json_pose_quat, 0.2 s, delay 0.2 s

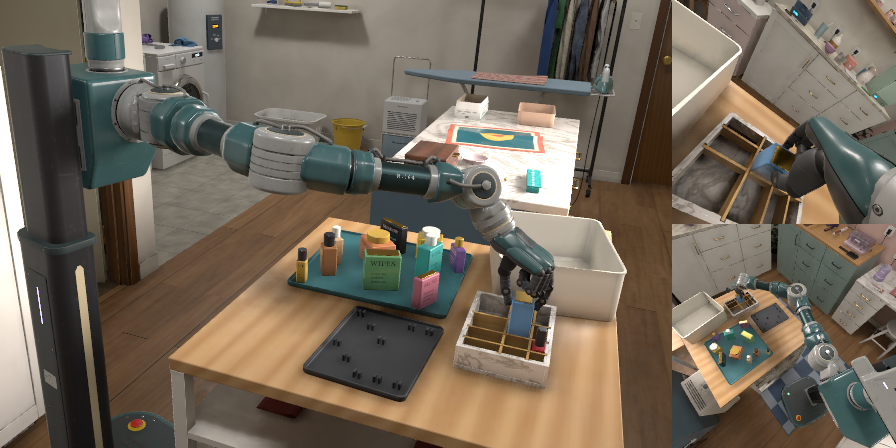R 264 -842 103, 0 -1 -100, 26 -96 1, 19, tips 14 23 124, 15 69 125, 6 45 63, -10 43 56, -22 42 51. Base. Camera -724 -1141 618, 76 54 -37, 59 -80 4
{"arm": {"position": [0.264, -0.842, 0.103], "rotation": [0.007, 0.991, 0.133, 0.000], "gripper": 0.019, "thumb": [0.014, 0.023, 0.124], "index": [0.015, 0.069, 0.125], "middle": [0.006, 0.045, 0.063], "ring": [-0.010, 0.043, 0.056], "little": [-0.022, 0.042, 0.051]}, "base": [0.000, 0.000, 0.000]}

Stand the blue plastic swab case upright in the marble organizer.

{"arm": {"position": [0.266, -0.842, 0.093], "gripper": 0.004, "thumb": [0.015, 0.041, 0.120], "index": [0.017, 0.051, 0.120], "little": [-0.021, 0.041, 0.051]}}
